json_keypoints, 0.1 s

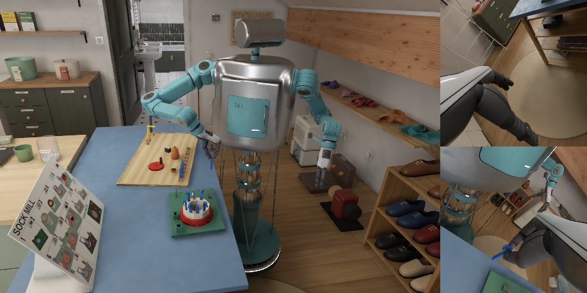R 316 -104 165, 2 2 -100, -40 92 1, 0, tips 15 37 124, 16 56 125, 7 45 62. L 192 365 90, -14 -3 -99, -99 -5 14, 96, tips 15 12 123, 21 -106 124, 4 -106 125. Base. Camera 1375 311 794, -84 -30 -45, -34 94 1
{"right": {"points": [314.1, -106.6, 285.3, 319.9, -113.6, 165.3, 311.9, -95.3, 165.5], "thumb": [15.3, 36.7, 123.9], "index": [16.4, 56.2, 125.2], "middle": [6.5, 45.2, 62.4]}, "left": {"points": [208.8, 369.1, 208.3, 134.3, 362.6, 98.0, 249.0, 367.9, 81.2], "thumb": [15.1, 12.0, 123.1], "index": [21.2, -105.6, 124.2], "middle": [4.1, -106.2, 125.3]}, "base": [0.0, 0.0, 0.000]}

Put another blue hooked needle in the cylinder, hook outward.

{"right": {"points": [369.2, -86.0, 289.1, 374.5, -92.4, 169.0, 365.8, -74.3, 169.3], "thumb": [16.9, 48.7, 120.2], "index": [18.1, 44.0, 120.6], "middle": [6.5, 45.2, 62.2]}, "left": {"points": [208.7, 369.2, 208.3, 134.2, 362.5, 97.9, 248.9, 367.8, 81.2]}}
